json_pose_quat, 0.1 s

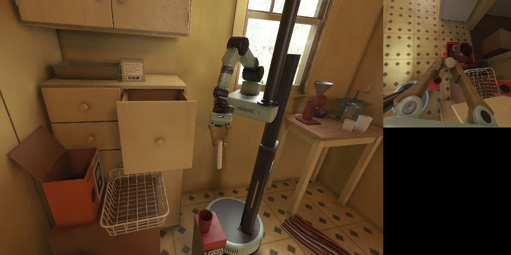R 44 398 985, -34 62 -71, 87 49 1, 16. Camera -163 990 1326, 45 -79 -41, -85 -52 6
{"arm": {"position": [0.044, 0.398, 0.985], "rotation": [0.323, -0.464, -0.801, -0.197], "gripper": 0.016}}

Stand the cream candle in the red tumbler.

{"arm": {"position": [0.044, 0.398, 0.984], "gripper": 0.014}}
